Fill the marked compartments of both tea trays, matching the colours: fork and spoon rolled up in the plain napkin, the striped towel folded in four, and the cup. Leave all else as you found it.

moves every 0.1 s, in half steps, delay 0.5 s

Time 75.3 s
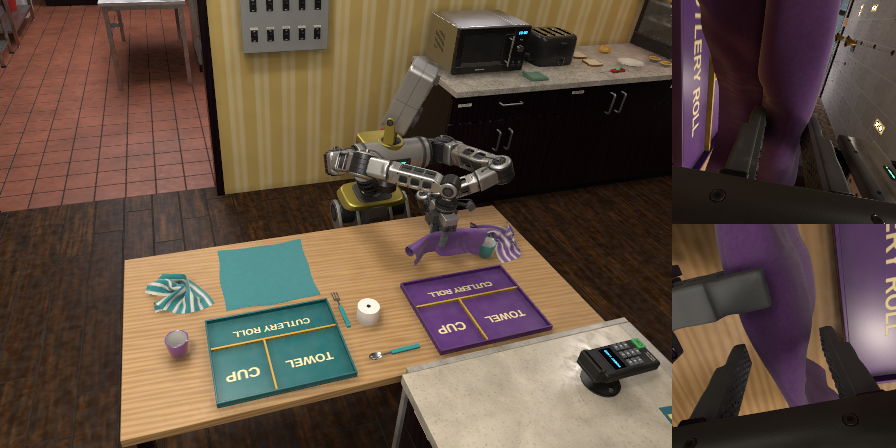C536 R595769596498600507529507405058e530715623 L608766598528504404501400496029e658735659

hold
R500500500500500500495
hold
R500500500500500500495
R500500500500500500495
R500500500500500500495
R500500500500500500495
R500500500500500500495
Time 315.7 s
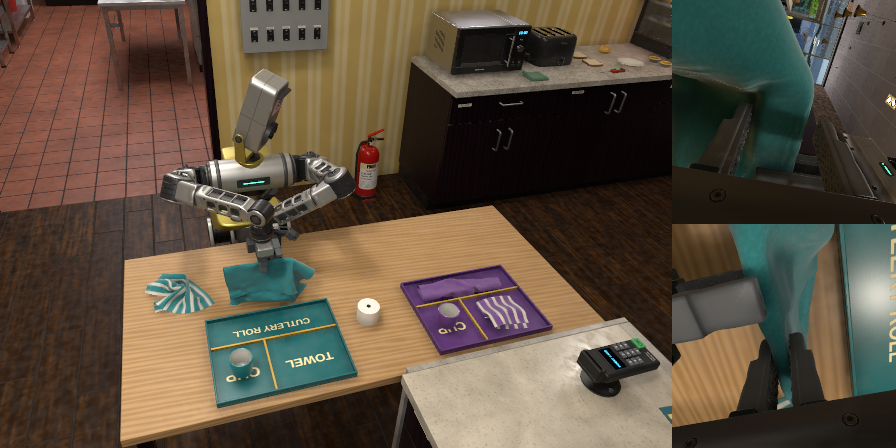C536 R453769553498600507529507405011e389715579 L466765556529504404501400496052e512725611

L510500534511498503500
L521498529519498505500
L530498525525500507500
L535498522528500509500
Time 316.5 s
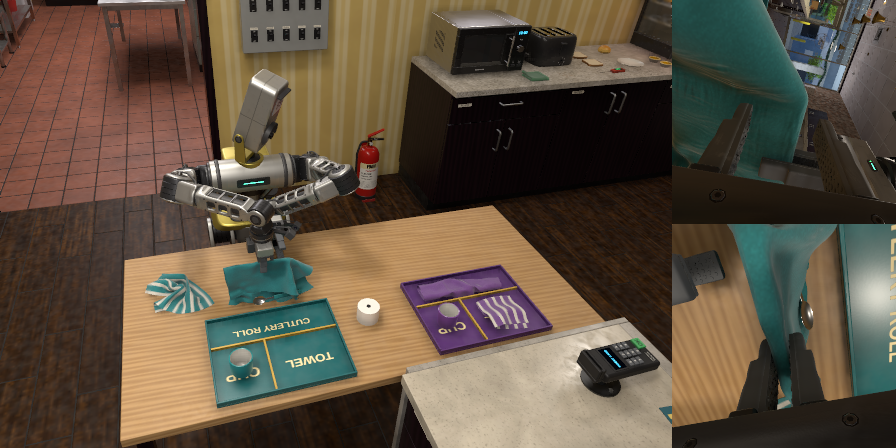C536 R453769553498600507529507405011e389715579 L471765567529520406506402481052e519722616

L544494526531500510500
L546492529531500510500
L548490533533500509500
L549490534533500509500
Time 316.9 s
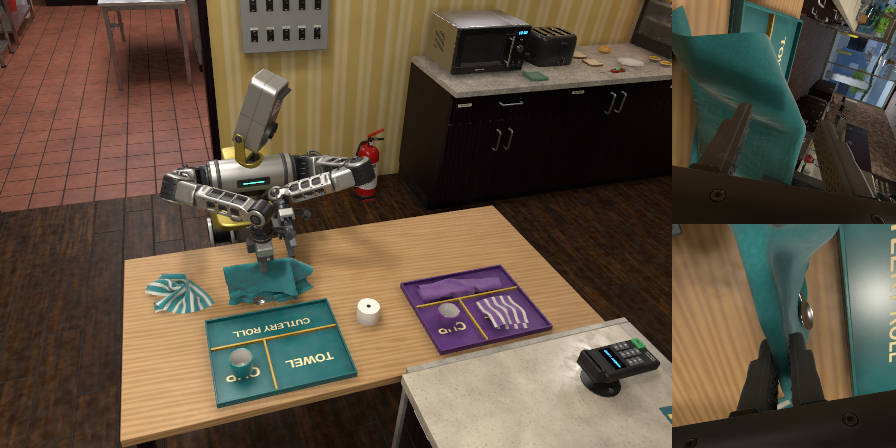C536 R453769553498600507529507405011e389715579 L479765572526544414513410458052e533719627

L549490534533500509500
L549490534533500509500
L548490533530500508500
L545490532530498508500
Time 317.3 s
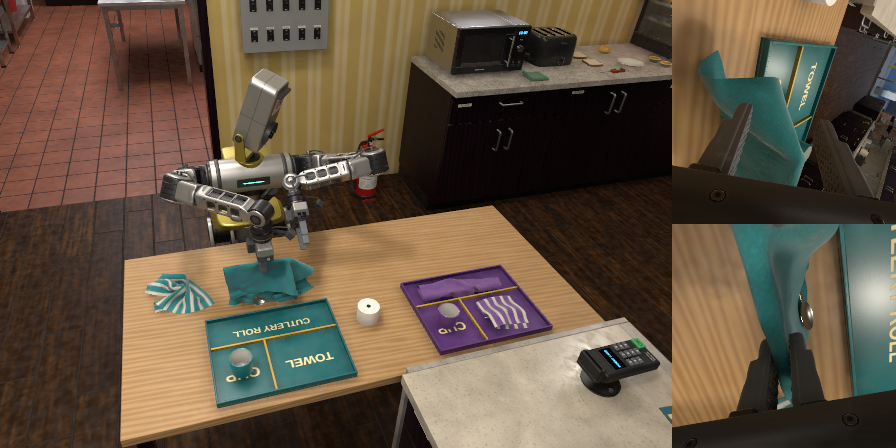C536 R453769553498600507529507405011e389715579 L489763578522565427519424438052e544719642

L544490530529498507500
L532492524522500506500e507502526
L520496516514500504500
hold
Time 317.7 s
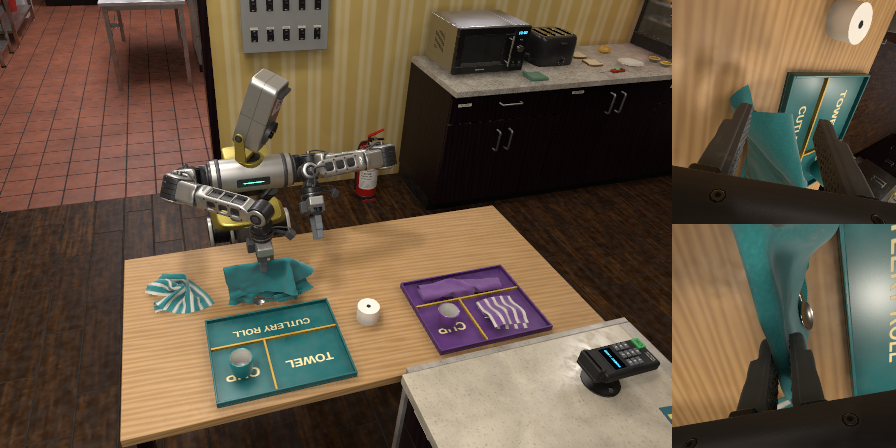C536 R453769553498600507529507405011e389715579 L498761585517580442523440424052e551722654

hold
L500500500500500500500
hold
hold
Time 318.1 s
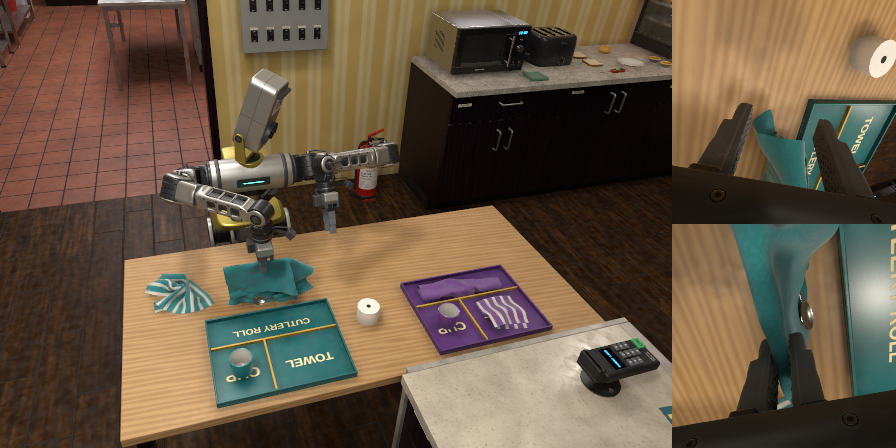C536 R453769553498600507529507404011e389715579 L506759591512590458526456414052e553723660

L499500494502500503500
L495502487505500509510
L490502478507502517500
L488502470508504523515
L485504465508504527500
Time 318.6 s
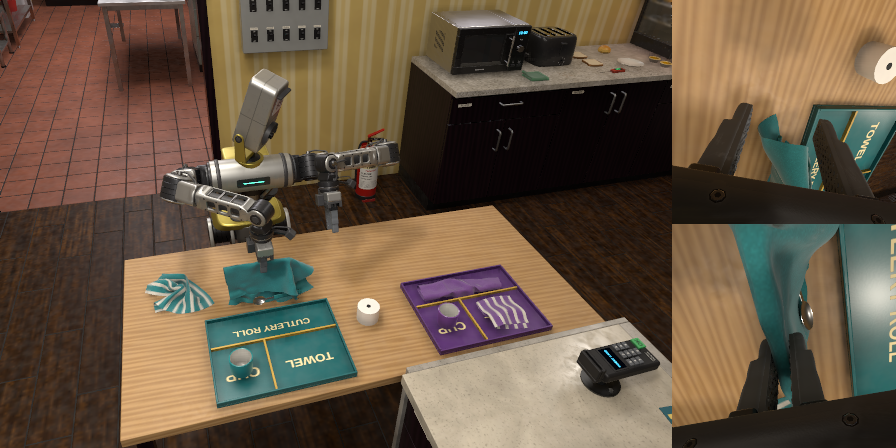C536 R453769553498600507529507405011e389715579 L507759592512590459526457413052e554724660

L484504463509502529508
L484504463512504530500
L481504462512504530505
L480508461509504529500
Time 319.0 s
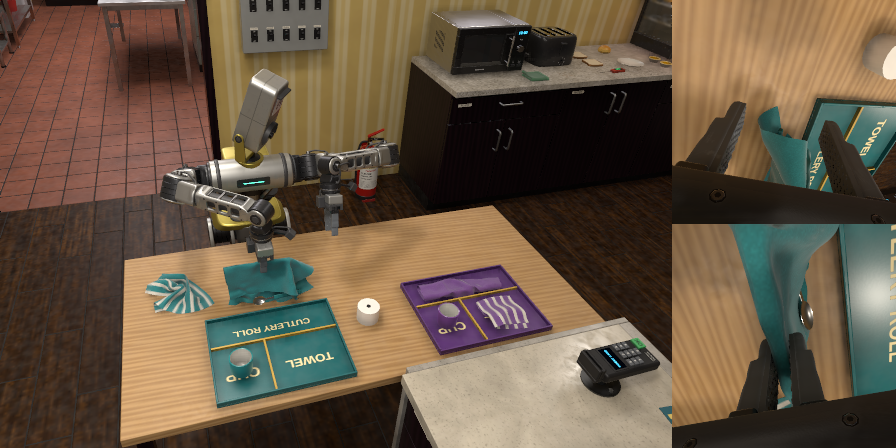C536 R453769553498600507529507405011e389715579 L505759587501593464529465411069e553725658

L477512463508506530504
L475518464507506528500
L472522463506506527500e491514471
L472522463506508527500e489518467
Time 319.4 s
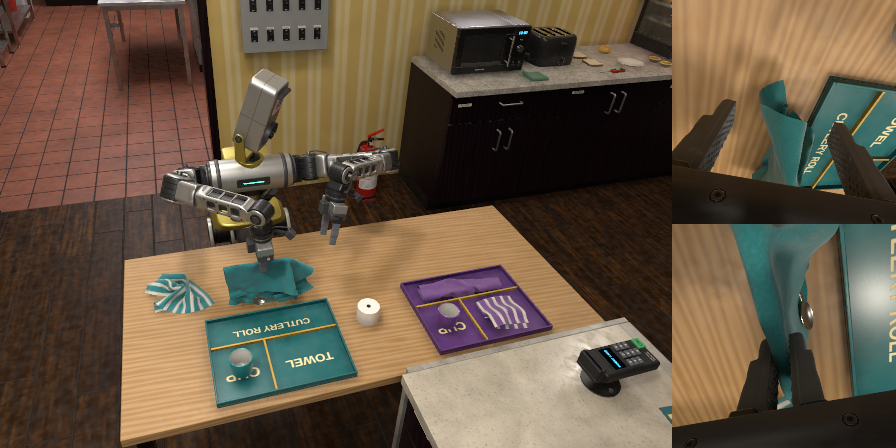C536 R453769553498600507529507405011e389715579 L501760579479594472533480408082e552727652

L474520466507508524504
L482516476505504518500
L489510485502502512500
L494504494
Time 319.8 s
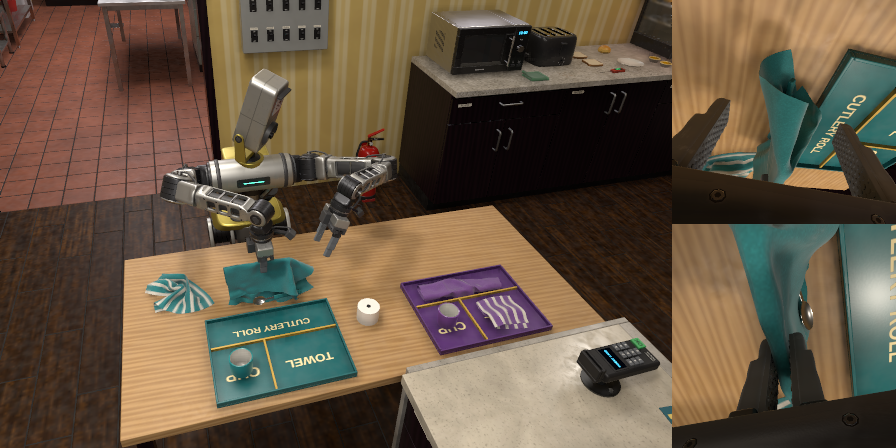C536 R453769553498600507529507405011e389715579 L495764570456588480531494405086e551731645

hold
hold
hold
hold
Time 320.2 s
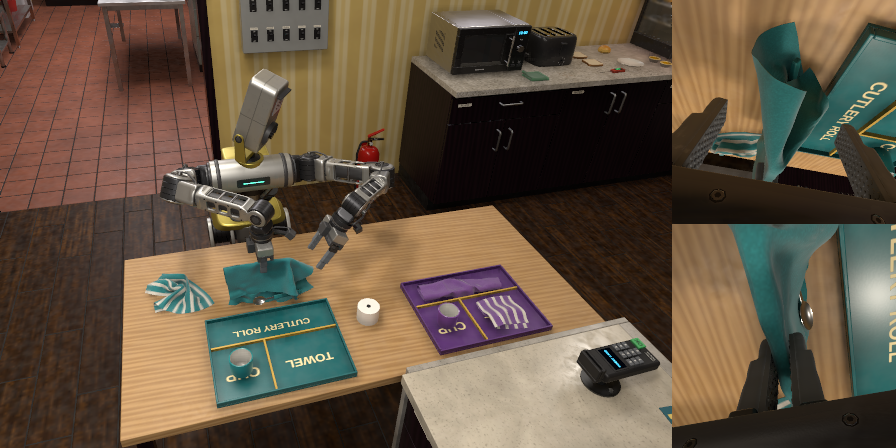C536 R453769553498600507529507405011e389715579 L492767565445582484529500404090e549735640

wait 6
L504502500499500503500
L509504500498500508496
L517508502495500516500
L524512502493500525496
L529514502491500528500
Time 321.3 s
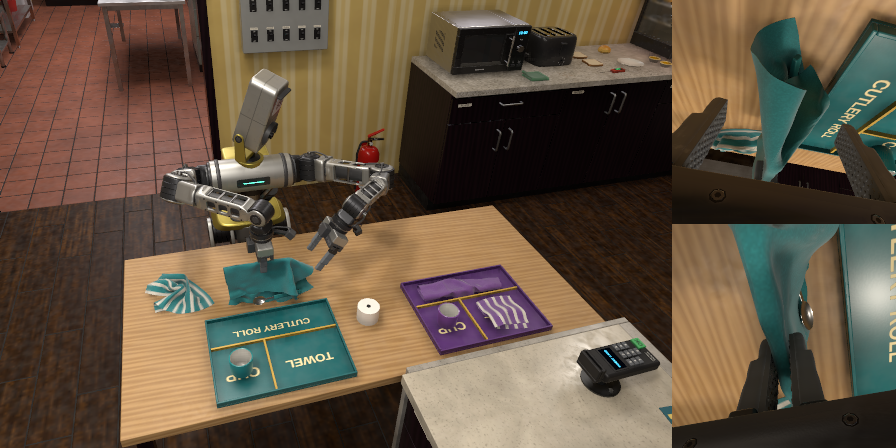C536 R453769553498600507529507405011e389715579 L492768565445582484529500404090e549735640

L528514500491498528496
L521518500491498528500
L513522499492500527496
L505528497492500527500
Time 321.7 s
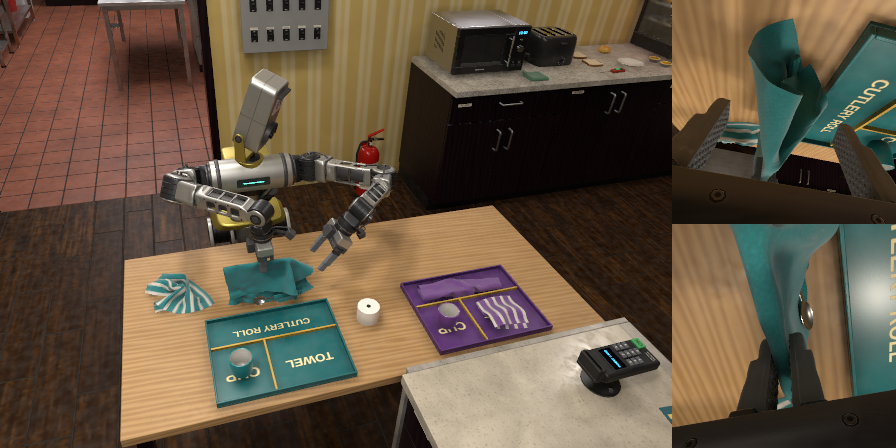C536 R453769553498600507529507405011e389715579 L496770565434573480529500404082e551740643

L499528494492500527496e502534508
L497528495494500526500e500528504
L497526495494500522496e498534505
L498520497494500517500e497534504
